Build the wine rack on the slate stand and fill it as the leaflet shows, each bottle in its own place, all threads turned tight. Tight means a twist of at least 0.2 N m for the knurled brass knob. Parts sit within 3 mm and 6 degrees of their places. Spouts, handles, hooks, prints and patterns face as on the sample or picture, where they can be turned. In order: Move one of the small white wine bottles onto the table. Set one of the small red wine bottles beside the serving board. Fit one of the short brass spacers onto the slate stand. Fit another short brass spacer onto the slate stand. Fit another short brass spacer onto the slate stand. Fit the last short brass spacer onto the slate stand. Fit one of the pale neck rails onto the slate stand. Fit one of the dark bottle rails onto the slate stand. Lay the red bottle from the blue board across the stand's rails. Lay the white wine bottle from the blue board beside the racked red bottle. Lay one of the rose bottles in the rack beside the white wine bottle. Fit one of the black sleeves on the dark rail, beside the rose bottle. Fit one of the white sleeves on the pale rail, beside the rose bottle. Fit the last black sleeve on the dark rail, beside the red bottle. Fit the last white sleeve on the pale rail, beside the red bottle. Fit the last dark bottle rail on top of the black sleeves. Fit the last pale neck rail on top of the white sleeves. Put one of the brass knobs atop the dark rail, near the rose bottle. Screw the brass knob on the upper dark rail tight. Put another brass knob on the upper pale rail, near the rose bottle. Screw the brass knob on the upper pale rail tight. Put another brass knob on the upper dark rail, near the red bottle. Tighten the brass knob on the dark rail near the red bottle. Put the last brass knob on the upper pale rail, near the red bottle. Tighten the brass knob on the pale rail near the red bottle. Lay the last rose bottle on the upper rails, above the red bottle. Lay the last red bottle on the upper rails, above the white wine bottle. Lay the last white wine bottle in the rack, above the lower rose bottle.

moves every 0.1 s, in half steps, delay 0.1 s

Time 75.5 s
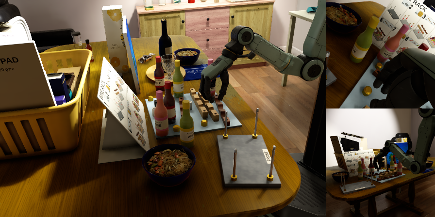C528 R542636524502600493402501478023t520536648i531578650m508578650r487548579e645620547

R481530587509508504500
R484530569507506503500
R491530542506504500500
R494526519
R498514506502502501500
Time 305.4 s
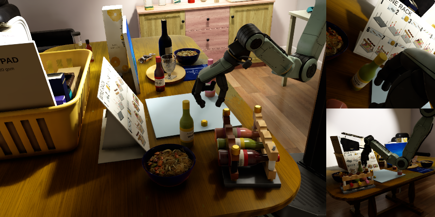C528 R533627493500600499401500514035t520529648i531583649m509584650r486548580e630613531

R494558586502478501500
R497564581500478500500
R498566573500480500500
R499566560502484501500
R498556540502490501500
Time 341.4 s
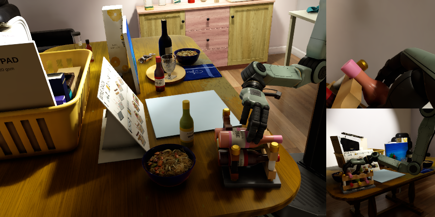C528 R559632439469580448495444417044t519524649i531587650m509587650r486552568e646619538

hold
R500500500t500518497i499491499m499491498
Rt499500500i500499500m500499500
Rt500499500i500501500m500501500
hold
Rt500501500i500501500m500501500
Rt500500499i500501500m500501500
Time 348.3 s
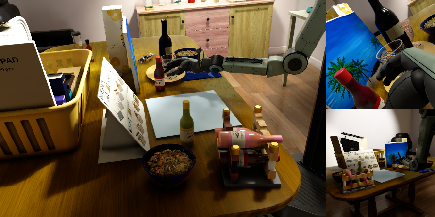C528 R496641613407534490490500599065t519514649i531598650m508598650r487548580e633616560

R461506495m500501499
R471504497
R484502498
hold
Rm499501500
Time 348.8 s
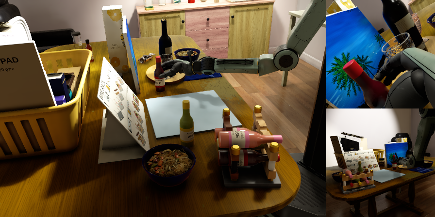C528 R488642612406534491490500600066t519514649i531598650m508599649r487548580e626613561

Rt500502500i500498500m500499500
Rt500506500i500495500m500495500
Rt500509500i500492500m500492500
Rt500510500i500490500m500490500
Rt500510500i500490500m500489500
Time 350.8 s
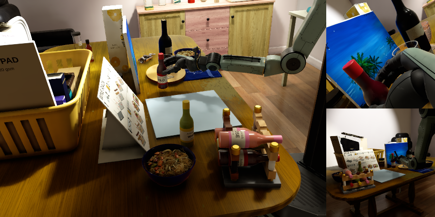C528 R493633601409537482476488596044t519524648i531586650m508588650r486551568e636617558

R531478441519474501500t504536489r500501499
R528480442518476503500
R528482442518478503500
R528484442518478503500
R528486444518478503500
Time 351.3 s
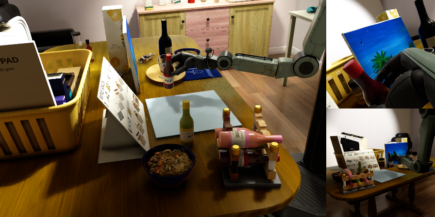C528 R501629585414541470458473587044t519524648i531586650m508588650r486552567e646620555

R528486444518478503500
R526484444518478503500
R526486442519478506500
R527486440519476506500
R530488439519476506500t505535490i497482496
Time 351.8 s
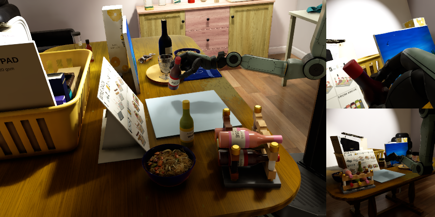C528 R510625567420545460441456568044t519524648i531586650m508588650r486552567e657621552

R531486435521476507500
R532488429523474507500
R533488425522472509500m499484495
R534488423524472510500
R535488421524472510500t503534491i499483496m500485495
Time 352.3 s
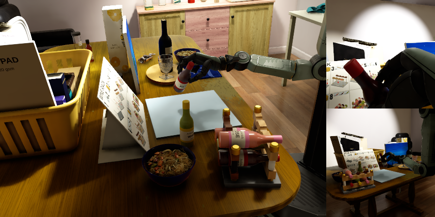C528 R518623550427548452433440544044t521524649i530587650m508587650r486552567e663622550

R535488421524472510500
R534490423524470510500
R534490423524470510500t502533491
R534490423522472509500
R535490421522472509500
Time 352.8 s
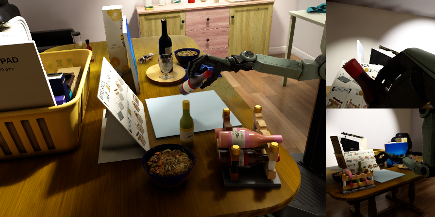C528 R529620526436554446432427507044t521524649i531586650m508587650r486552567e669622549

R535490421524472510500
R535490421523472512500
R535492421523470512500
R535492421524470510500
R535492421524472510500
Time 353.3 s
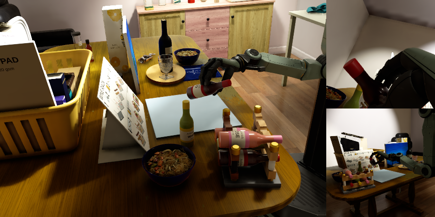C528 R539618504444561443443423472044t521524649i531586650m508587650r486552567e670622549

R535492421521472511500t501532491i498484496m499486495
R534492423521472511500
R534492423523472512500
R535492421523472512500t501534490
R535494421521472511500
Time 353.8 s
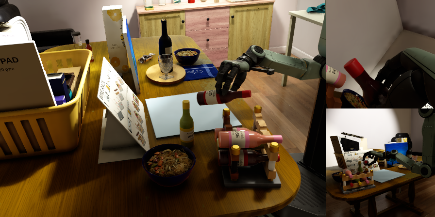C528 R549616482452568444463427443044t520524649i531586650m508587649r486552567e665622549

R535496421521472511500
R535498421521472513500
R533504425521472511500
R531514431520474510500
R525526445516480509500
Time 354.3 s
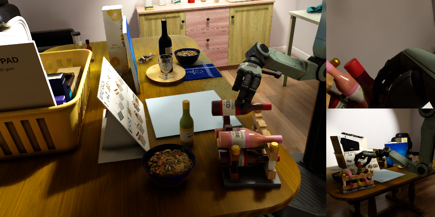C528 R559617461458574447488438422044t520524649i531586650m508587650r486552567e657621546

R514532467508488506500
R505526487
R501514498500498500500
R501502503
hold
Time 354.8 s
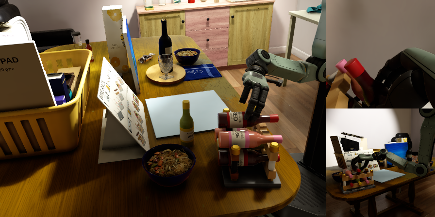C528 R561623456459575448494441419044t520524649i531586650m508587650r486552567e656621545

hold
R500512500501500503500
R499524502500500506500
R501528503500498506500
R501526503
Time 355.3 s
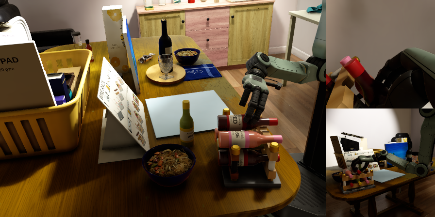C528 R560628456458574448496441419044t520524649i531586650m508587650r486552567e658621546

R500522500
R500514500
R502506501t500534491i498483496m500485495
hold
hold
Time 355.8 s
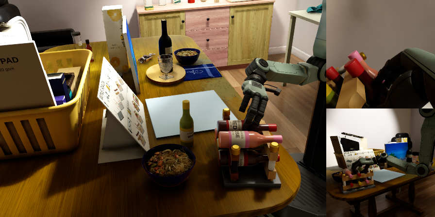C528 R561632456457574448497441419044t520524649i531586650m508587650r486552567e659621546

hold
R500500500t500517497i499492499m500493498
Rt501500500i500500501m500499500
Rt500499500i500501500m500501500
hold
Ri500501500m500501500
Rt500500499i500501500m500501500
Rt500496500i500505500m500505500r500500501
Rt499492500i500507500m500508500r500498506
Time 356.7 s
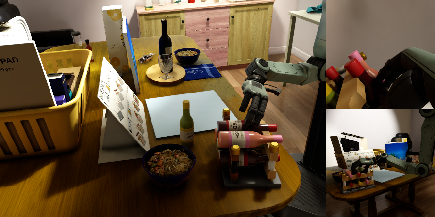C528 R561632456457574448497441419049t520521649i531589651m508590650r486552567e659621546

Ri500507499m500507500r500497508
Rt500497500m500503500r500497508
Rt500501500i500501500r500499506
Rr500500504
hold
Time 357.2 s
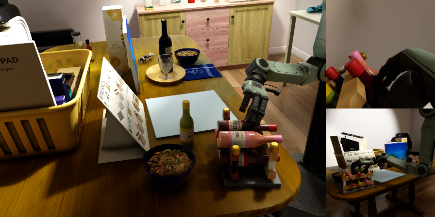C528 R561632456457574448497441419063t520515649i531597650m508597650r487548578e659621546

Rr500500501
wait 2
R501482509
R501462518
R500436520
R496422520499502497500
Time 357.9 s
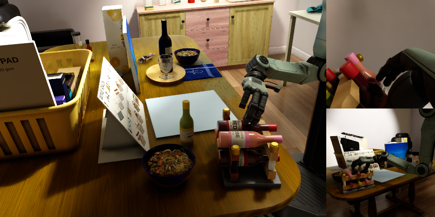C528 R561626459457574448497441419062t520516649i531597650m508597650r487548579e658621546

R481438529494504484500
R468464541488506471500t500498500i500502500m500502500
R462484545486508466500
R461496547487508464500
R462502545486508466500
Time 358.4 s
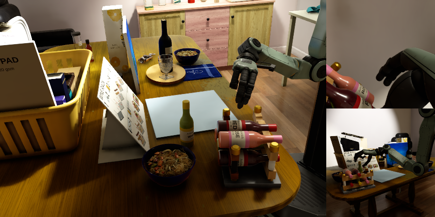C528 R554614469471577443479437426065t520514649i531598650m508599650r487548579e649620545

R462504545486508466500
R462506545486508466500
R462508545486508466500
R463512543486508466500
R463514541488508467500
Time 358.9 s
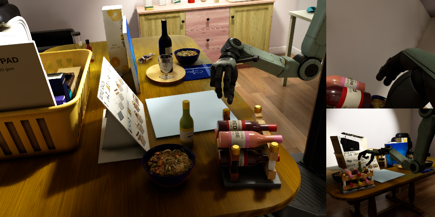C528 R545615481492574433453438437065t520514649i531598650m508599650r487548579e640618547

R462518540488508467500
R460518540485510468500
R462522540485510468500
R460524538488508467500
R460526533486508466500
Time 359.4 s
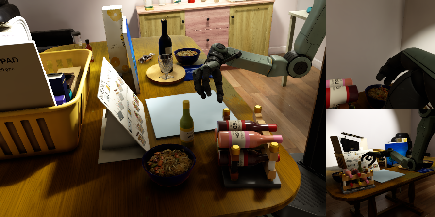C528 R535620492509563423430449450065t520514649i531598650m508599650r487548579e631616551

R459528531486508466500
R456530527488508467500
R455530525487510469500
R455532520485510468500
R454532518486508466500
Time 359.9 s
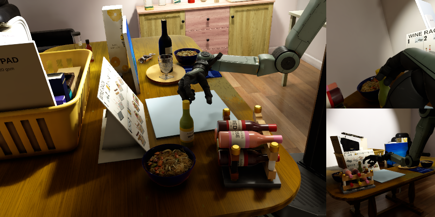C528 R523628499521547414413469462065t520514649i531598650m508599650r487548579e619610554

R452532512488508467500
R449534507488508467500
R455534499489508469500
R462532493491508475500
R476530484494506482500
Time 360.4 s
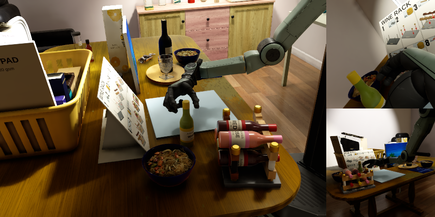C528 R510636501527527407405494470065t520514649i531598650m508599650r487548579e603600556

R490524478498504490500
R497516481500502496500
hold
hold
hold
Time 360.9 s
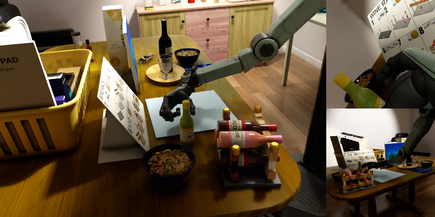C528 R508640497527522406404500472065t520514649i531598650m508599650r487548579e600597554

R504504486
R508506471
R512508460
R514510456
R512508462
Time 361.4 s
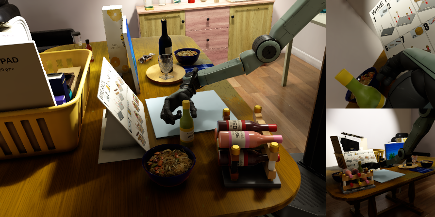C528 R510642490527523406404500472065t520514649i531598650m508599650r487548579e603600551

R508504471
R504502486
R502500496
hold
Rt500502500i500499500m500498500
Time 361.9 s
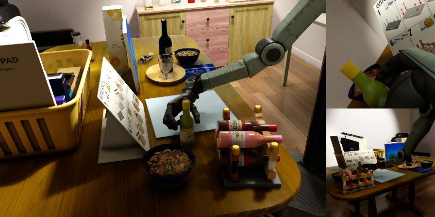C528 R511643485527523406404500473065t520514649i531598650m508599650r487548579e604601549

Rt500506500i500495500m500495500
Rt500509500i500492500m500492500
Rt500510500i500490500m500490500
Rt500510500i500494500m500490500
Rt500498500i500494500m500499500
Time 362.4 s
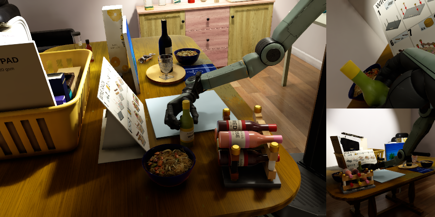C528 R511643485527523406404500473047t520523649i531589650m508589650r487548579e604601549

Rt500505499i500496499m500497499
Rt501521496i499490498m500490497r500501497
Rt503535491i498485496m500485495r500500496
Rt503536489i498483496m499483494
Rt503537489i498480495m499481494r500500497
Rr500500497
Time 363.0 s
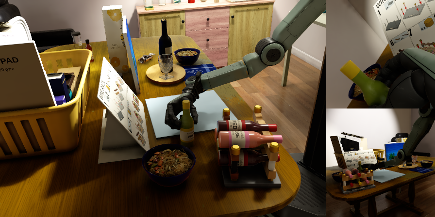C528 R511643485527523406404500473044t520524649i531587650m508588650r487548575e604601549

Rr500500497
Rr500501497
hold
R500498500r500501497
R503482499501500503500
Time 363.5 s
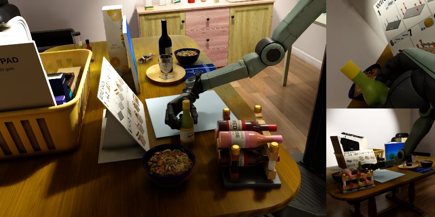C528 R511643485527523406404500473044t519524649i531587650m508588650r486550571e604601549

R508462497503498508500t504536489i498481495r500501498
R520452493506496518500
R530450491508494527500t505535490i498482496m500482494r500502499
R535454489508492532500
R538460488510492534500
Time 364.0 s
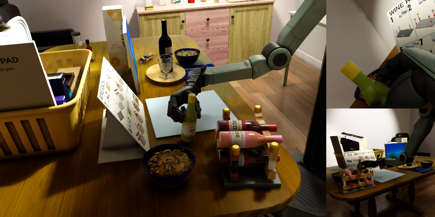C528 R516633484525533409406486469044t519524649i531587650m508588650r486552568e615608548

R540464488509492536500
R540466488509492536500t504534490m499483494
R540466488510492534500m499483495
R540468488510492534500t503533491i498483496
R540472488510492534500
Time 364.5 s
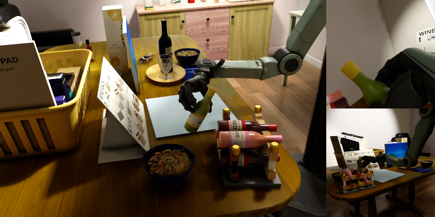C528 R527624480517550415418459460044t520524649i531587650m508588650r486552568e626614547

R542474487509492536500
R541476489509492536500
R543478490510490534500
R543480490510490534500
R543482490509492536500
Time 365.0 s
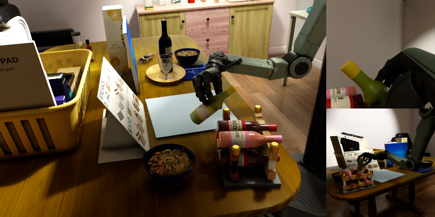C528 R538618477504562422439439449044t520524649i531587650m508587650r486552568e635617547

R545488491510492534500
R547490491510492534500t502532491m500484495
R547492491509492536500
R547494491509492536500
R547496491510492534500
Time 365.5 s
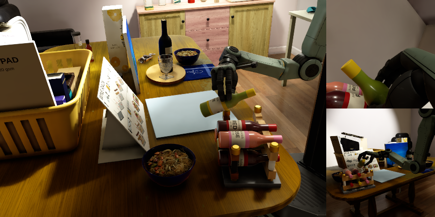C528 R550616475486568428467428439044t520524649i531587650m508587650r486552568e647620547

R546500493510492534500
R544512494508492532500
R539524495507492529500
R526532496505496519500
R512532498503498508500
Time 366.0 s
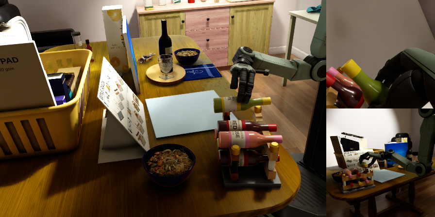C528 R561620473470567432493428431044t520524649i531587650m508587650r486552568e658621548

R504518500
R500504500
hold
hold
R502498501499500502500
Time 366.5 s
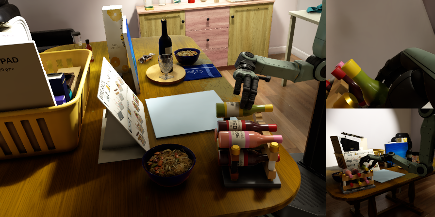C528 R561623473470568433494428431044t521524649i531587650m508587650r486552568e659621548

hold
R499506502
R499518502500498504500
R500526500
R500528500500498504500t500532492i499484497m500485495
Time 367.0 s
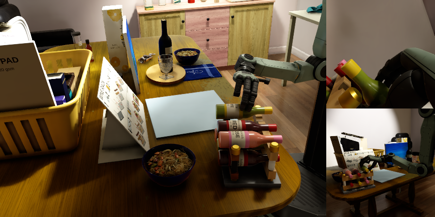C528 R561627473469567432497428431044t521524649i531587650m508587650r486552568e659622548

R500524500
R502518501
R502512501t501531492i498485497
Rt501530492i498486496m499486495
Rt500529493i498486497
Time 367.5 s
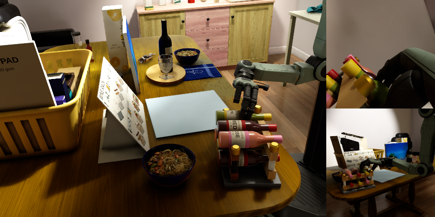C528 R561632473468566432498428431044t521523649i531586650m508587650r486552568e659622548

Rt500530492
Rt501534490i498484496m499484494
R500500500t500517497i499492499m500492498
Rt500499500i501500500m501500500
Ri500501500m500501500
hold
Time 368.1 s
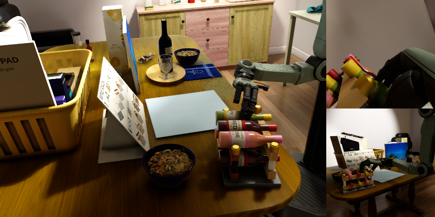C528 R561632473468566432498428431047t521521649i531588650m508588650r486552568e659622548

Rt499500500i500501500m500501500
Ri500501500m500501500
Rt500496500i500505500m500505500r500500501
Rt499493500i500508500m500507500r500498505
Rm500506500r500497508
Rt499498500r500497508
Rr500499506
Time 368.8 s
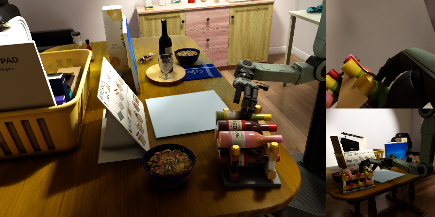C528 R561632473468566432498428431063t520514649i531596650m508596650r487549576e659622548

hold
Rr500500502
hold
hold
R500484511
R502464520
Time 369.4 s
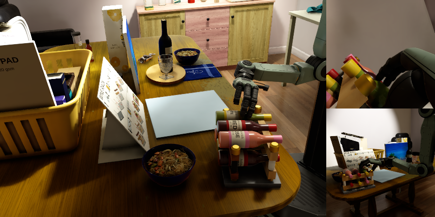C528 R561631474468566432498428431063t519515649i531597650m508596650r487548579e659622548

R502442522
R502426522
R502414531
R504410543
R504420552
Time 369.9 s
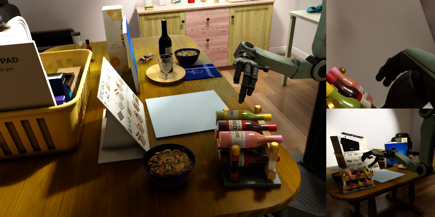C528 R562610482468566432498428430063t519515649i531597650m508597650r487548579e657621549

R503434555
R501452544
R501470529
R501486513
R500496504
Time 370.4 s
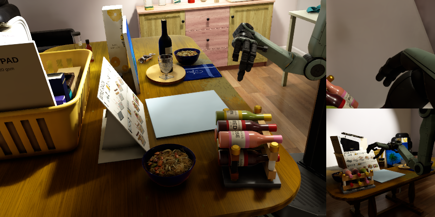C528 R563598493468566432498428431063t519515649i531597650m508597650r487548579e653621550

hold
hold
hold
hold
hold
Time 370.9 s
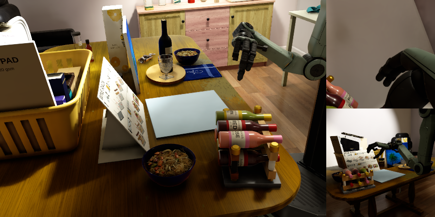C528 R563598493468566432498428431063t519515649i531597650m508597650r487548579e652621550

hold
hold
hold
hold
hold
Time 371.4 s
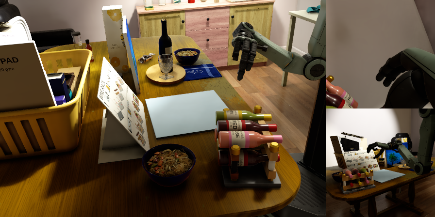C528 R563598493468566432498428431063t519515649i531597650m508597650r487548579e652621550

done
